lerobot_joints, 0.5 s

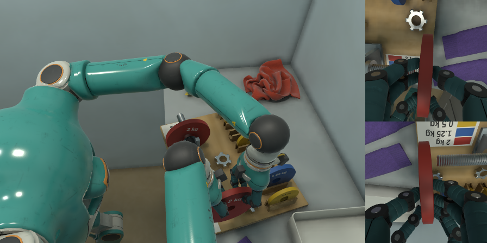R joints 120 66 -73 126 86 -84 -12, 465 -96 190, 38 8 -92, -20 98 0, 10, tips 0 -13 145, 12 14 146, -12 13 146. L joints 125 21 -71 60 -80 99 -12, 525 -85 187, -5 0 -100, 19 -98 -1, 10, tips 0 13 144, 12 -14 146, -12 -14 146. Torso joints 406. Base. Camera 349 -384 826, 7 65 -76, 99 -12 -1
{"right_j1.pos": 120.2, "right_j2.pos": 65.9, "right_j3.pos": -73.3, "right_j4.pos": 126.5, "right_j5.pos": 86.1, "right_j6.pos": -83.6, "right_j7.pos": -12.1, "right_grip.pos": 8, "right_thumb_x.pos": 0.0, "right_thumb_y.pos": -13.2, "right_thumb_z.pos": 145.0, "right_index_x.pos": 11.5, "right_index_y.pos": 13.7, "right_index_z.pos": 146.4, "right_middle_x.pos": -11.5, "right_middle_y.pos": 13.4, "right_middle_z.pos": 146.3, "left_j1.pos": 124.5, "left_j2.pos": 21.4, "left_j3.pos": -71.4, "left_j4.pos": 59.8, "left_j5.pos": -79.6, "left_j6.pos": 99.2, "left_j7.pos": -12.3, "left_grip.pos": 8, "left_thumb_x.pos": 0.0, "left_thumb_y.pos": 13.0, "left_thumb_z.pos": 144.3, "left_index_x.pos": 11.5, "left_index_y.pos": -13.7, "left_index_z.pos": 145.8, "left_middle_x.pos": -11.5, "left_middle_y.pos": -14.0, "left_middle_z.pos": 146.0, "t1.pos": 405.6, "forward.pos": 0.0, "left.pos": 0.0, "turn_left.pos": 0.0}

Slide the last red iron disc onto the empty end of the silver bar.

{"right_j1.pos": 117.9, "right_j2.pos": 65.6, "right_j3.pos": -75.8, "right_j4.pos": 130.7, "right_j5.pos": 83.6, "right_j6.pos": -82.1, "right_j7.pos": -7.8, "right_grip.pos": 0, "right_thumb_x.pos": 0.0, "right_thumb_y.pos": 17.4, "right_thumb_z.pos": 126.5, "right_index_x.pos": 11.5, "right_index_y.pos": -11.1, "right_index_z.pos": 134.2, "right_middle_x.pos": -11.5, "right_middle_y.pos": -11.4, "right_middle_z.pos": 133.5, "left_j1.pos": 120.3, "left_j2.pos": 22.8, "left_j3.pos": -71.7, "left_j4.pos": 66.7, "left_j5.pos": -79.5, "left_j6.pos": 96.4, "left_j7.pos": -8.2, "left_grip.pos": 0, "left_thumb_x.pos": 0.0, "left_thumb_y.pos": -15.7, "left_thumb_z.pos": 126.5, "left_index_x.pos": 11.5, "left_index_y.pos": 10.1, "left_index_z.pos": 134.1, "left_middle_x.pos": -11.5, "left_middle_y.pos": 9.9, "left_middle_z.pos": 134.0, "t1.pos": 406.0, "forward.pos": 0.1, "left.pos": -0.2, "turn_left.pos": 0.0}
